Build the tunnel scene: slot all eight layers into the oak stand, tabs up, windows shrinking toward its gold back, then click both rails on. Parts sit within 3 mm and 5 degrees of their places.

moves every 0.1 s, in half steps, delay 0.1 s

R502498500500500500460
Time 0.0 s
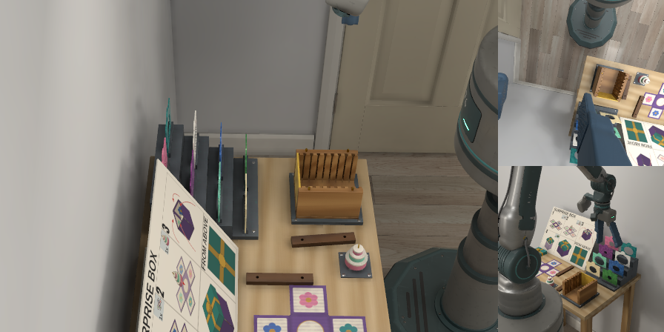C546 R559737577501600500493500400090e636616574

R500498496498506500460
R495496488498514500460
R490494479496522500460
R484494472494532503460
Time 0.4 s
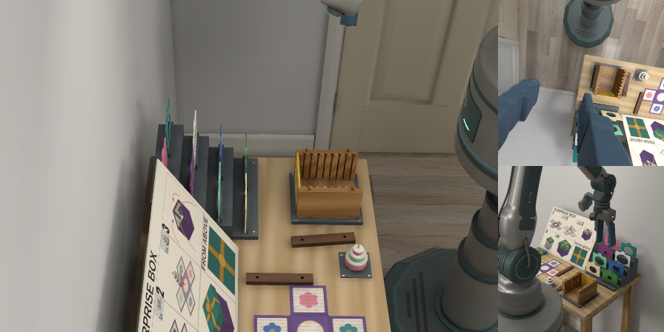C546 R557736574500600498480498402040e635616574

R480492465491542504500
R474490455489550505500
R470490451489556506500
R468490449490560507500
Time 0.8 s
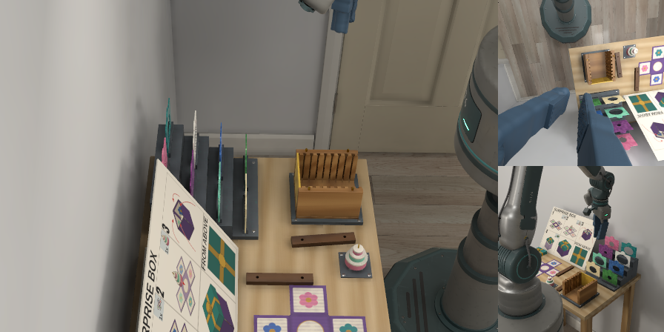C546 R552735566496600492449491414018e633616573

R466490448489560509500
R466488448491560511500
R465488449491562510500
R467488450492562511500
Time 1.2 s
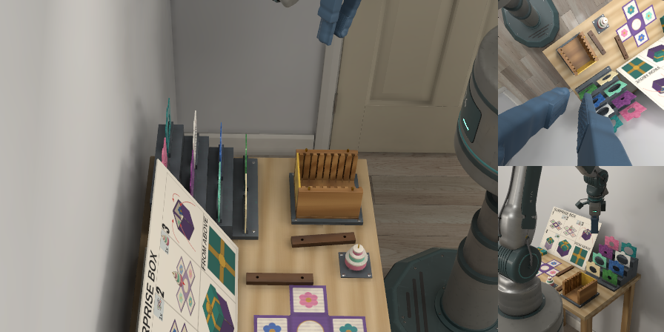C546 R544733554485598490417482447018e632617570

R468490454493558512500
R469490456496554511500
R474490463498546510500
R480492471499538510500
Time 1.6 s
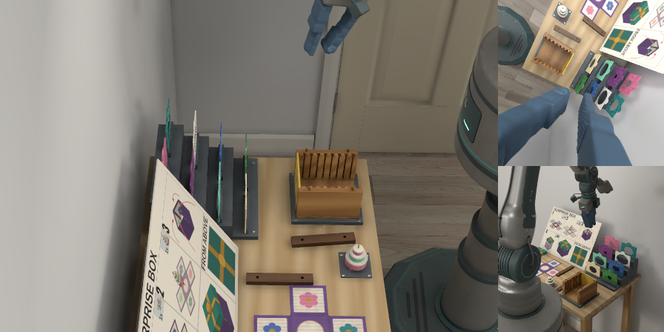C546 R537731545475597496405474485018e631617566

R487494481500528508500
R494494488498518504500
R498494494498510502500
R500496498
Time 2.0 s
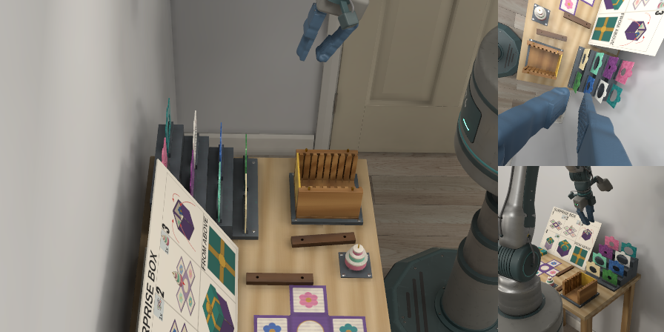C546 R534731541471596500404471500018e631618564

hold
hold
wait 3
R504496503
R507496505
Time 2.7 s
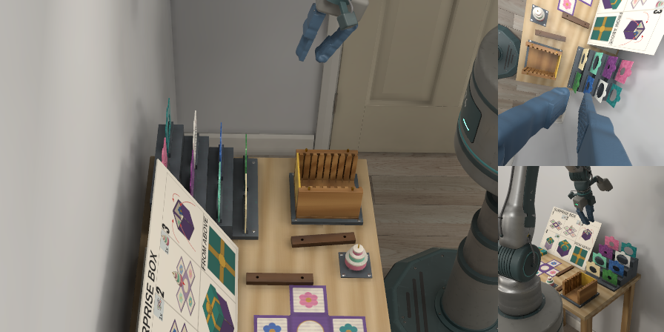C546 R534730541471596500404471500018e631618564

R504496503
hold
hold
E501502
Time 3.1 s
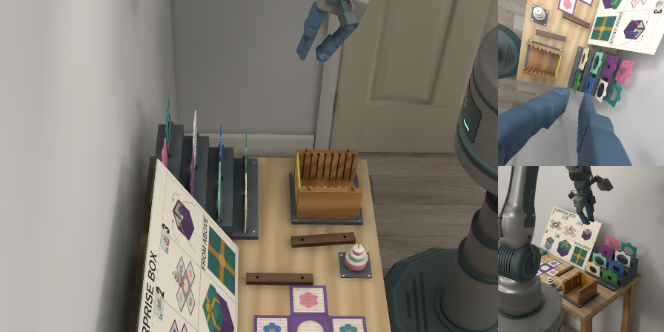C546 R534730541471596500404471500018e631617564

E511518
E529548
E549582
E564607
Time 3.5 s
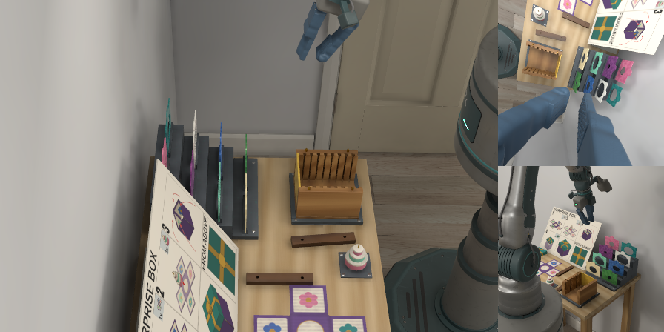C546 R534730541471596500404471500018e631617564

E569615
E562604
E545575
hold
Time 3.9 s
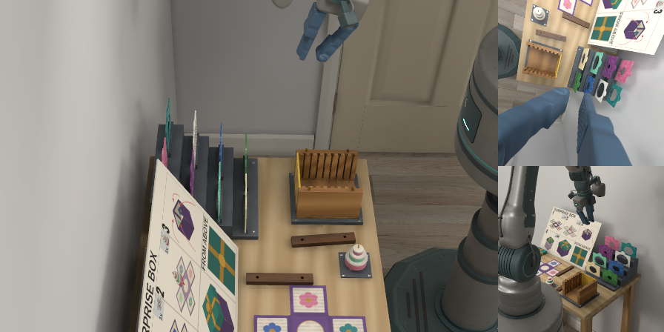C546 R534730541471596500404471500018e631617564

hold
hold
hold
hold
hold
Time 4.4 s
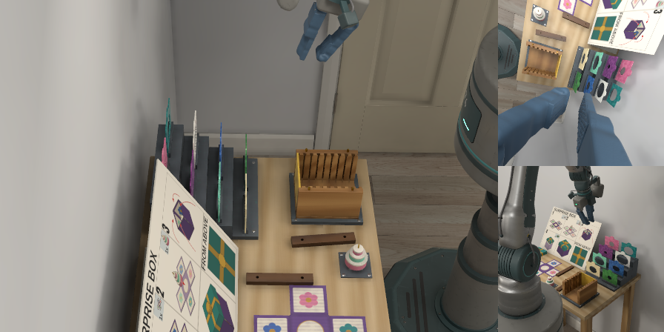C546 R534730541471596500404471500018e631617564

hold
R504500502
R504508502e496512498
R502520502e496526498
R502532502e496538500
R502540502e496542498
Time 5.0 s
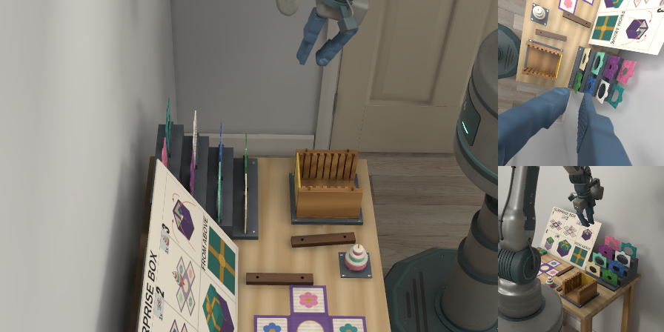C546 R534736541471596500404471500018e631622564

R502548500e492544498
R502548500e492544498
R502542502e496544498
R504538502e498542500
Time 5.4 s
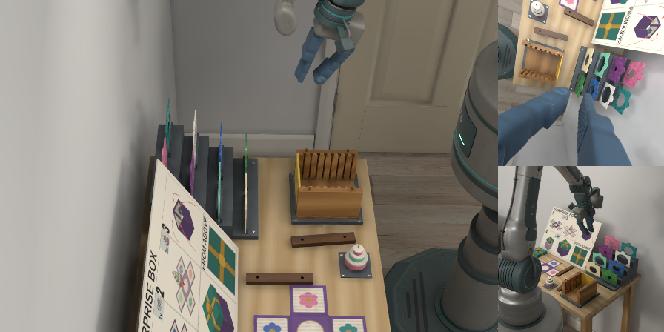C546 R534746541471596500404471500018e630631564

R504538502e498542500
R502538502e496542498
R502536502e496542500
R502536500e498542498
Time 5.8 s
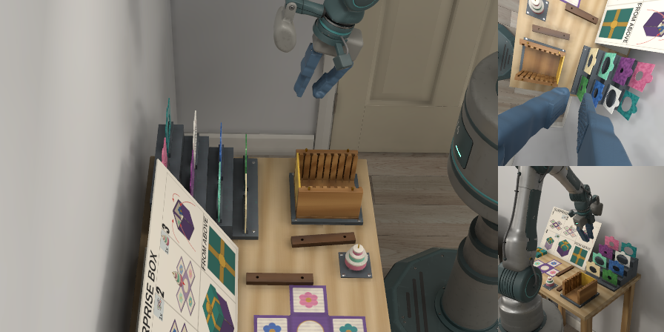C546 R534755541471596500404471500018e630640564

R502538500e498542498
R502538502e496542498
R502536502e498542500
R502538502e498542500
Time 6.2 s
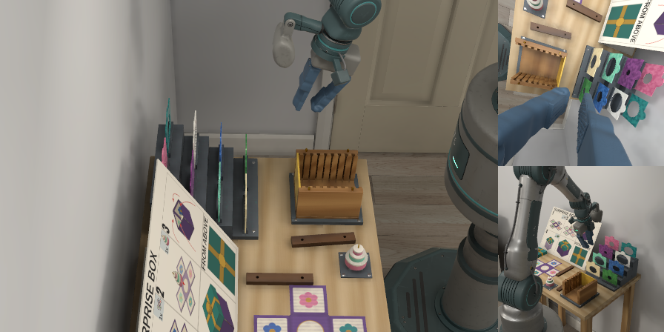C546 R534764541471596500404471500018e630649564

R502536502e498542500
R502538502e498542500
R502536500e498542500
R504532500e500540500
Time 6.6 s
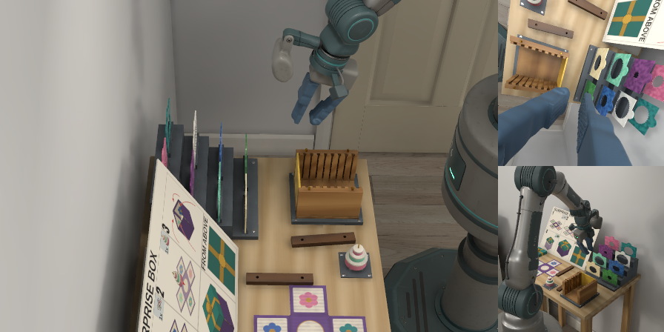C546 R534772541471596500404471500018e630658564

R502520502e504534500
R502508502
hold
hold
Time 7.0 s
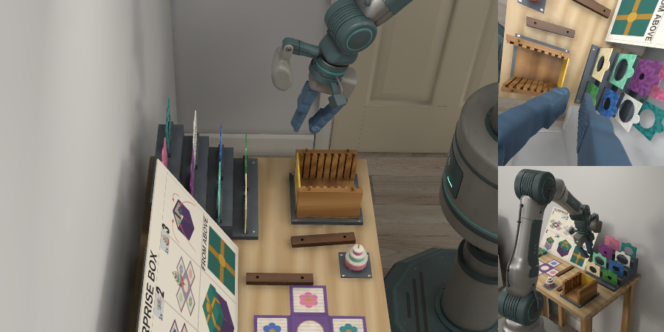C546 R534775541470596500404470500018e631662564

hold
hold
R482498508
R456500514500500502500
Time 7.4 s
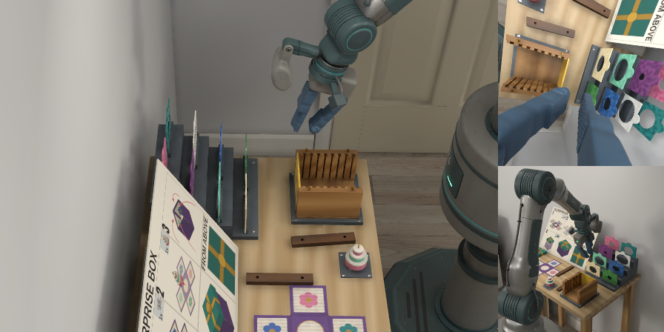C546 R531775542470596500404470500018e630663564

R432502522
R416504526500500504500
R408502530
R406502530502500504500
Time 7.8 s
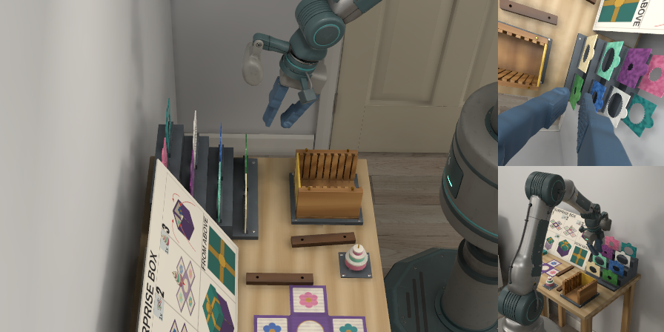C546 R515776547469595500405469500018e617668564

R404502530502500506500
R404502530
R406502530500500504500
R410504528500500506500
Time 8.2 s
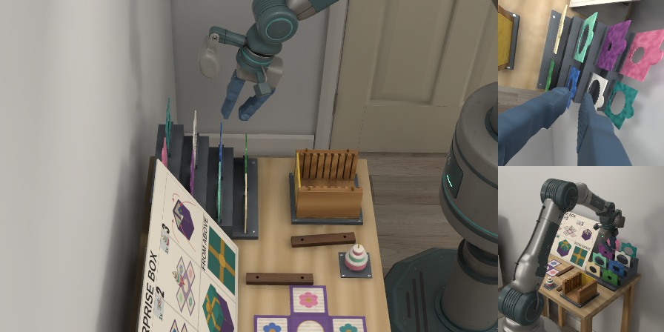C546 R494777553468595500405468500018e602678565

R426512520
R444516514
R464520508
R478522504
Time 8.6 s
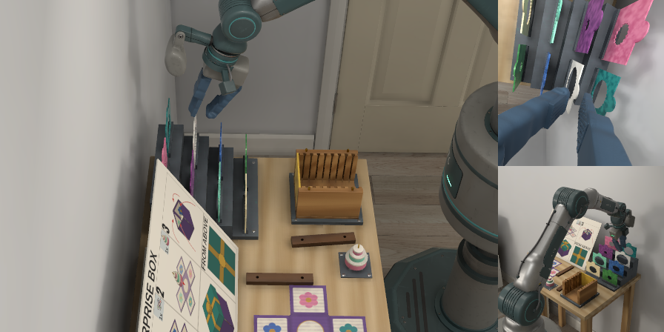C546 R481782556466594500406466499018e592687566

R492512502
R500502500
hold
R502498500
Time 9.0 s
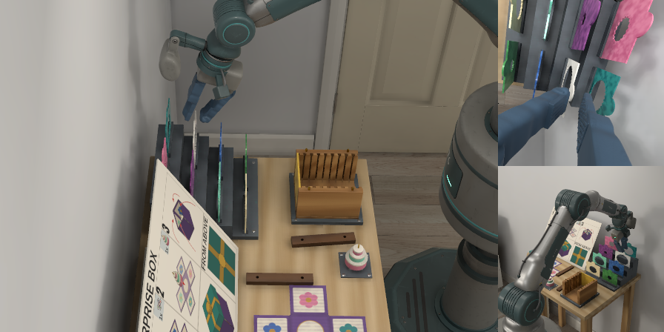C546 R479783556466594500406466499018e590688566

R502500502
R502512500
R502524500498502502500
R502526500
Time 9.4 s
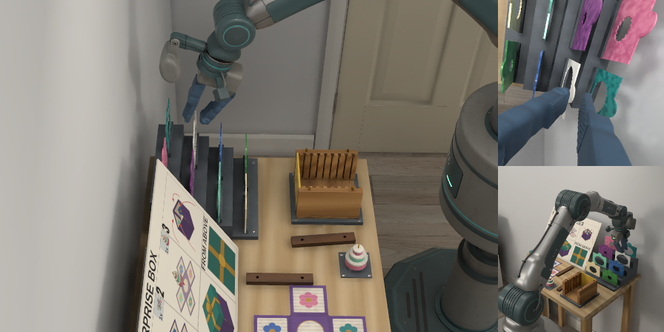C546 R479787556465594500406465500018e589689566

R502520500
R504518500
R504516500
R504508502
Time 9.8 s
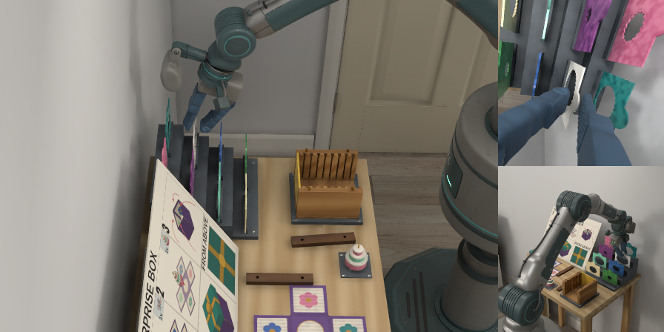C546 R479791556465594500406465501018e588690565

hold
hold
R502496500500500500482
hold
hold
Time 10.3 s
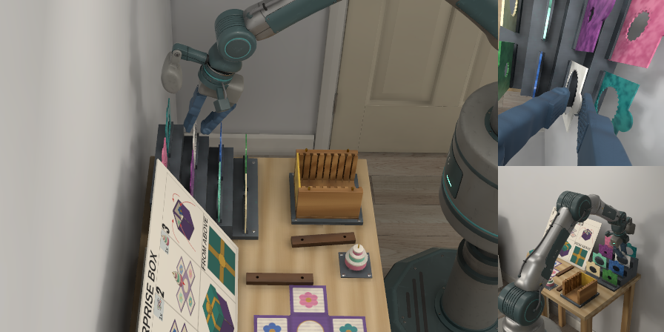C546 R479792556465594500406465501012e588690565

hold
hold
hold
hold
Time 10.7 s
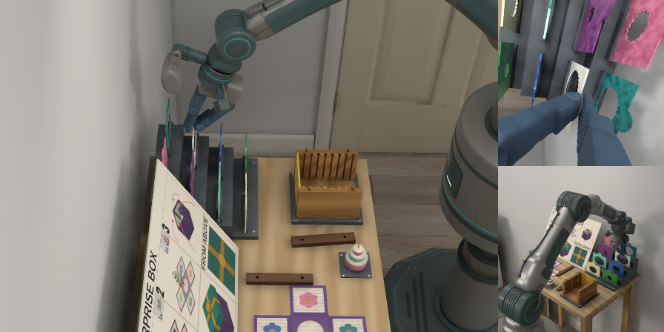C546 R479792556465594500406465500001e588690565

hold
R502478502
R502454502
R506428500
R514418500
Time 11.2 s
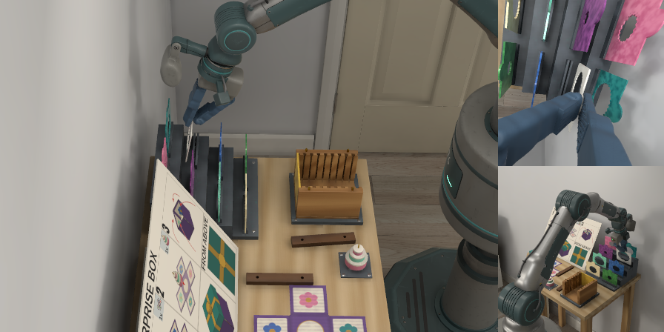C546 R480783556465594500406465501001e591687566

R542426494
R574446487
R596476483500500498500
R604500483
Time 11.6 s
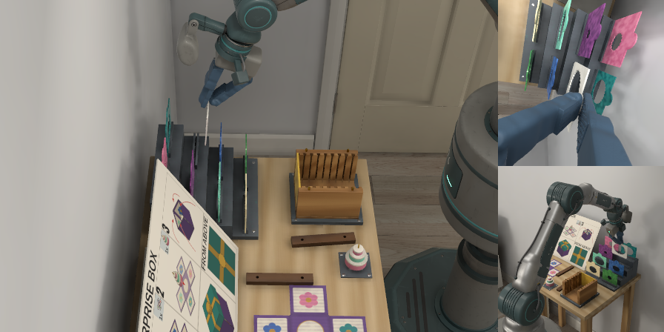C546 R493772554465593500407465500001e604676566

R604512485500500496500
R606512483
R606512483500500496500
R606510483500500496500
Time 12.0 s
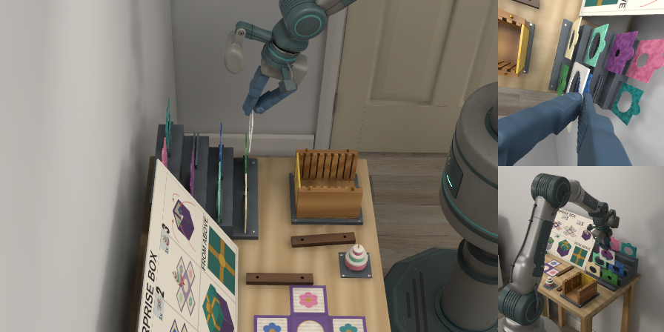C546 R519775550466594500406466500001e620667565

R606510483500498496500
R606512483500500496500
R606512482500500496500
R606510482500500496500
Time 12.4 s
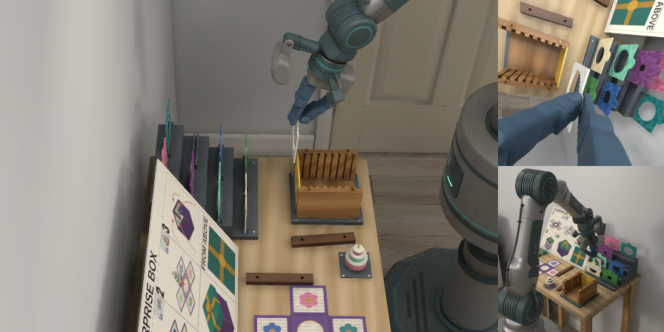C546 R541778546467594500406467500001e635661566

R606510484500500496500
R602512484
R586514486500500496500
R566516490
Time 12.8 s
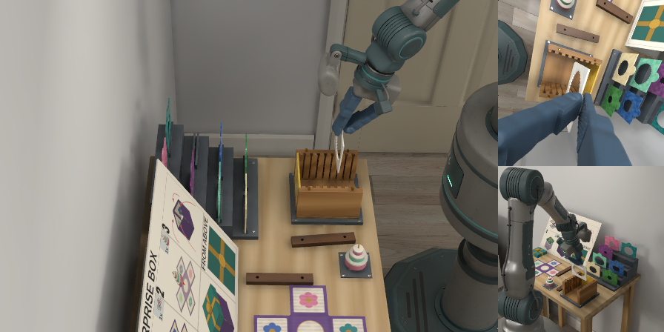C546 R560780543468595501405468500001e648658568

R540524494498498496500
R520526498
R506516500
hold
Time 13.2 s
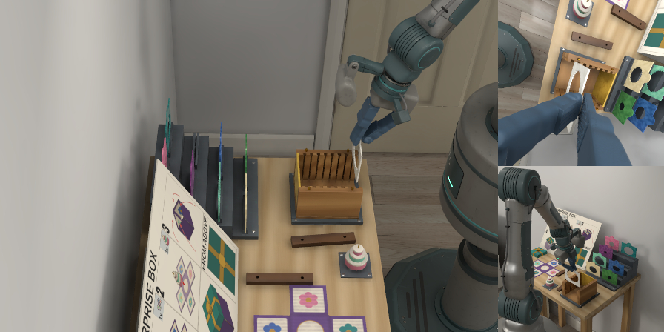C546 R565786542470595500405470500001e648658567

hold
hold
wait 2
R500498500
hold
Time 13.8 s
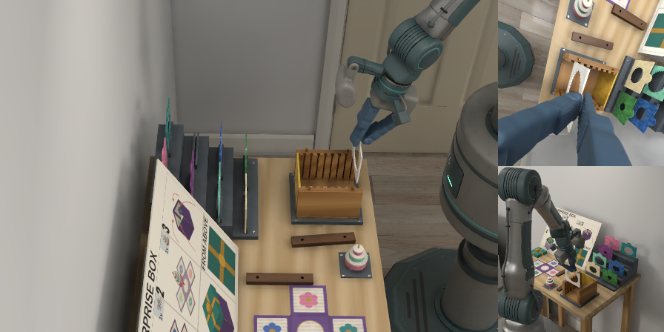C546 R565785542470595500405470500001e648658567

R502498500
hold
hold
R506502502502502498500
R508506502
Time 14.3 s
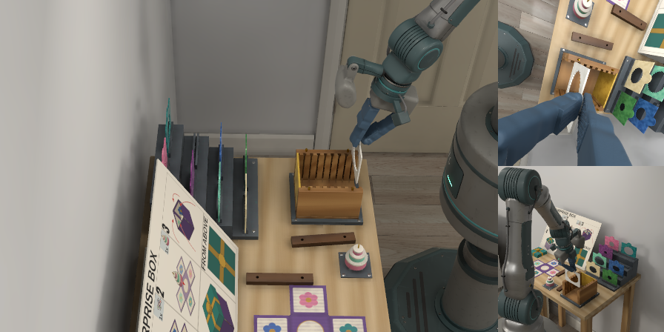C546 R565786542471596501404471500001e648658567

R506512502
R504518502
R502526500
R500532500
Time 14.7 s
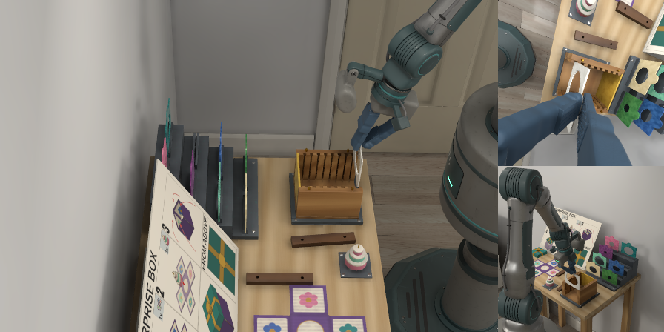C546 R566790542471596501404471500001e645659566

R502542500500500496500
R504550502500500494500
R502554502500500494500
R504552502500500492500
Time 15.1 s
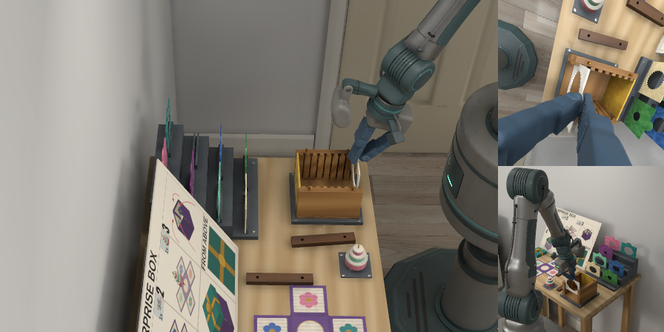C546 R566801542474597501403474500001e634662562

R504540502
R504528500498500496512
R504514500
hold
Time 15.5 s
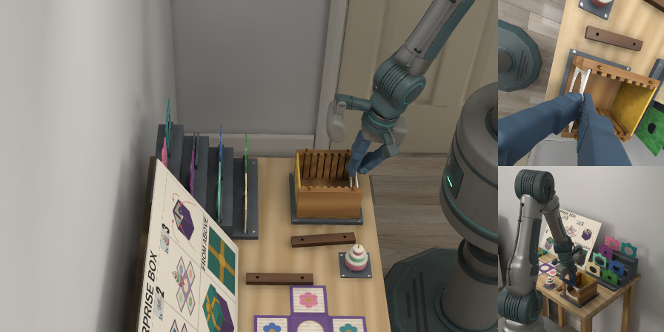C546 R566808541478598500402478500018e627664559

hold
hold
hold
R498476502
R490454500
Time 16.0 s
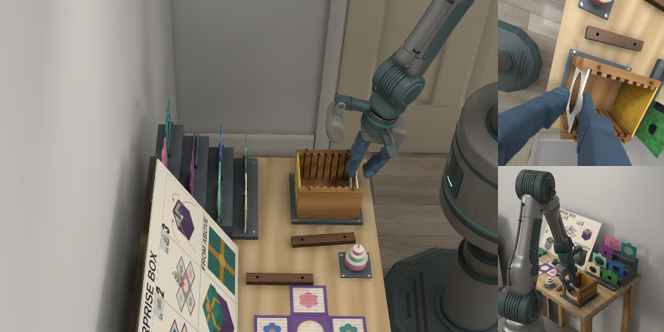C546 R565806542478598500402478500018e629664560

R470448496
R448456490500500502500
R422468484500500504500
R406476480500500506500
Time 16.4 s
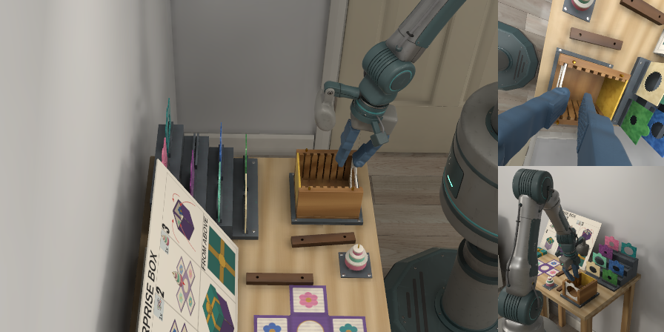C546 R554797539477597500403477500018e629663561

R400480480
R400478478500500506500
R400476478500500508500
R400476478
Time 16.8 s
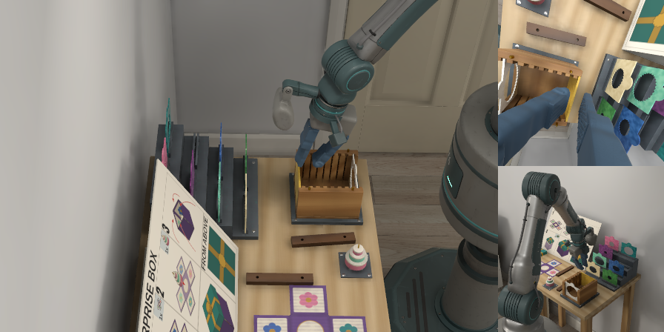C546 R532793534474596501404474500018e618669558

R398478478500500506500
R398480478500500508500
R402478480500500508500
R406480482500500508500
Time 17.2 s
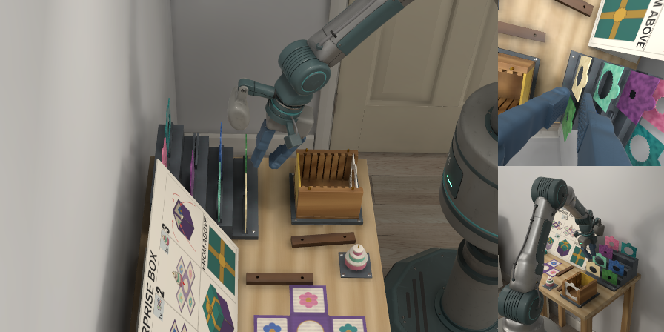C546 R510789529471596501404471500018e606677554

R418490484
R434504488498500504500
R456514496498500504500
R476520500
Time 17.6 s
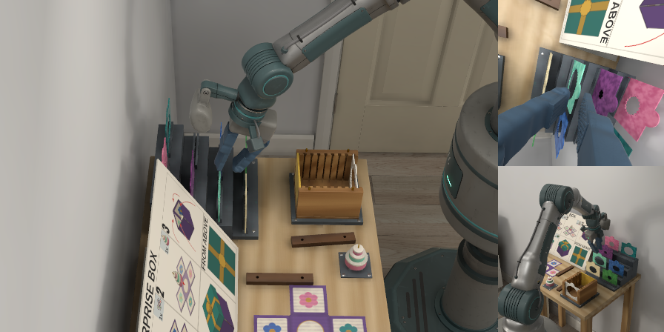C546 R494790526469595500405469500018e596685552

R492512500
hold
R502496502
hold
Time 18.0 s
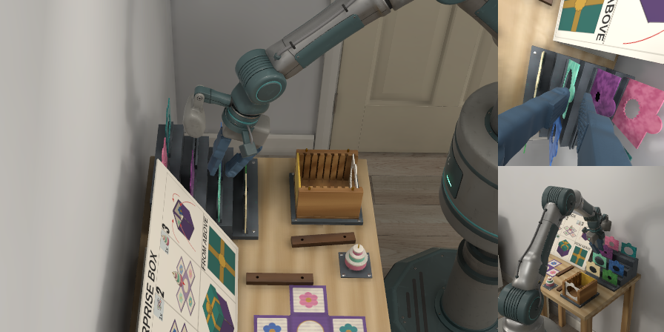C546 R493792526468595500405468500018e595686552

R502500502
R502512502
R502522502
R502524502
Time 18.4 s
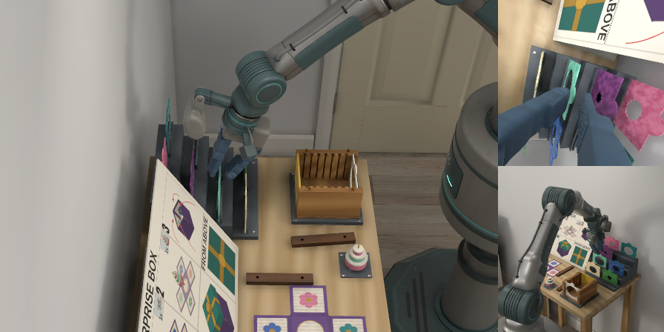C546 R493795526468595500405468500018e594688552

R502522502
R504518502
R504514502
R504506502
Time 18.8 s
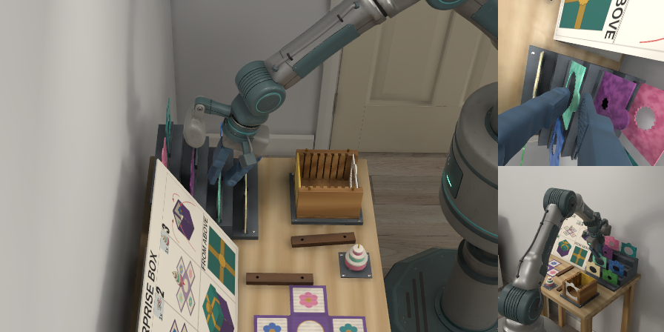C546 R493800526468595500405468500018e592689551

hold
hold
R502496502500498500482
hold
hold
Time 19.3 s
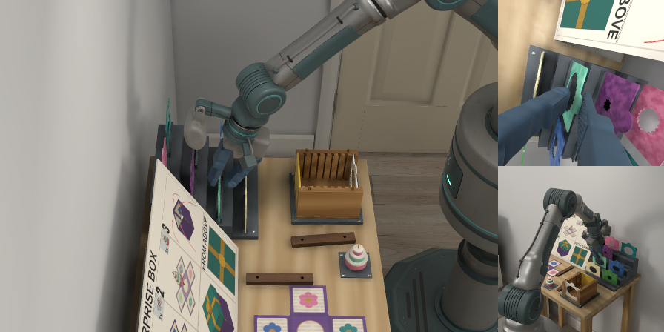C546 R493800526468595500405468499010e592689551

hold
hold
hold
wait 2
R502476502
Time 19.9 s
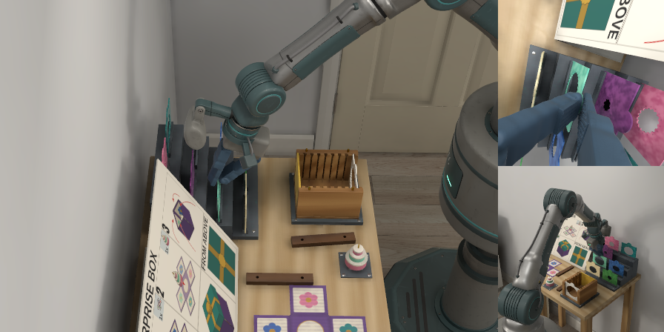C546 R493800526468595500405468499001e592689551

R504452502
R512428504
R524418506
R556432512
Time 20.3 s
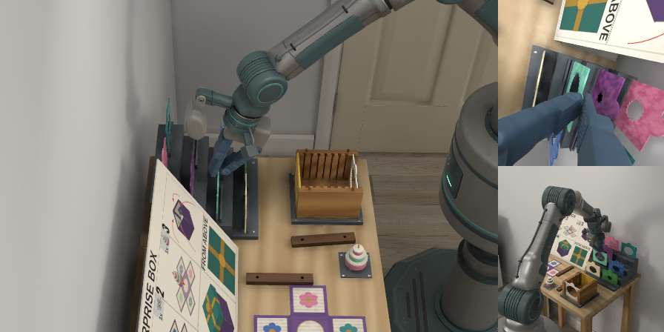C546 R495787527467595500405467499001e598683553

R586456520
R602478525500502498500
R608490525
R610498524500500496500
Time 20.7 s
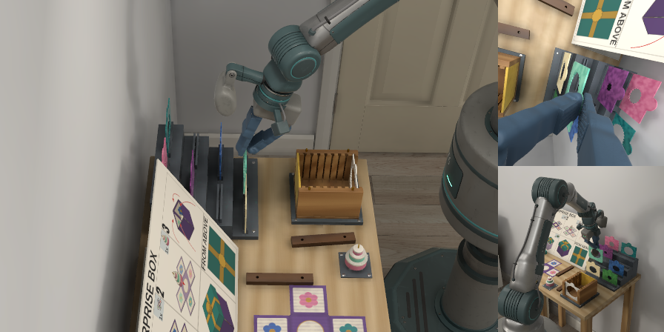C546 R513781531467595500405467500001e615671557

R610498526500500496500
R608498526
R608498526500500496500
R610498524
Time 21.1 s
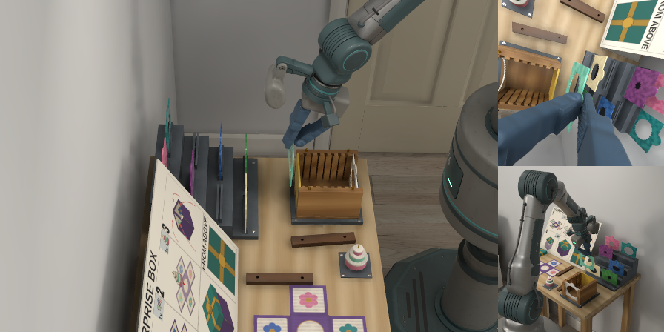C546 R539781537469595500405469500001e632662562

R608500524500500496500
R592502522
R574508518500502496500
R546518510
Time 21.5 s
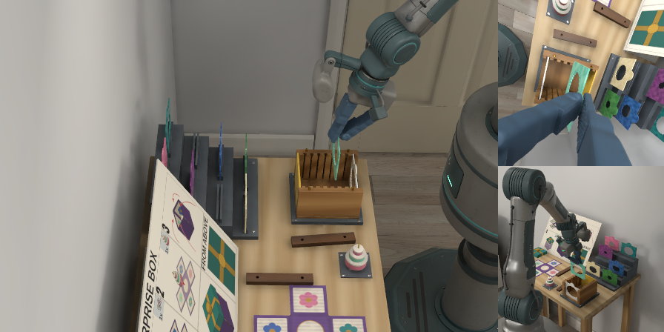C546 R557781541469595500405469500001e646658567

R522524504
R508516502
hold
hold
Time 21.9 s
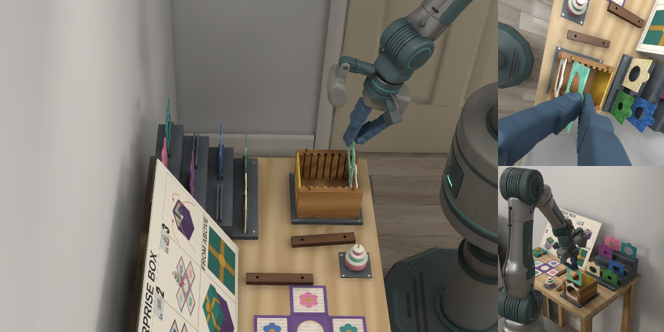C546 R561785541471596500404471501001e645658566

hold
hold
R500504502500498500500
R500512504
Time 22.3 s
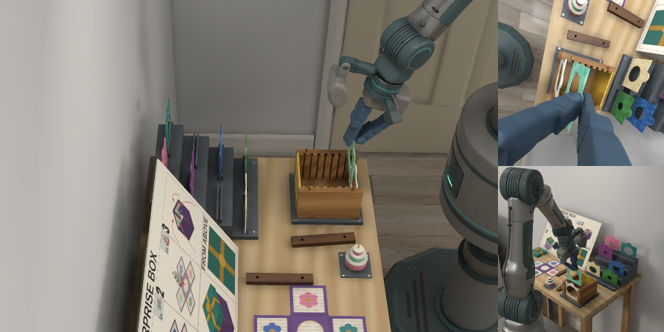C546 R561786542471596500404471500001e645659566

R502518502
R504520502
R502528500
R502536502500500496500
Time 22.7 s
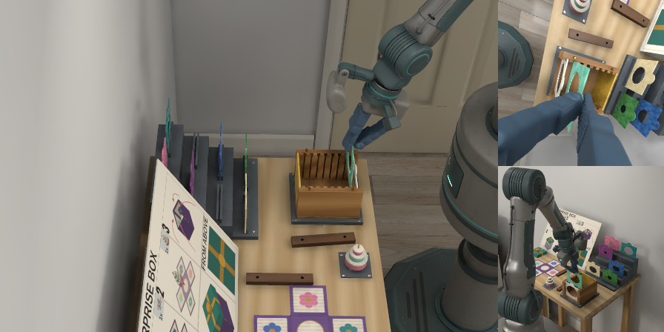C546 R561792542471596500404471500001e641659565

R502540502500500486500
R504542502500500476500
R506542500500500472500
R506538500500500472500
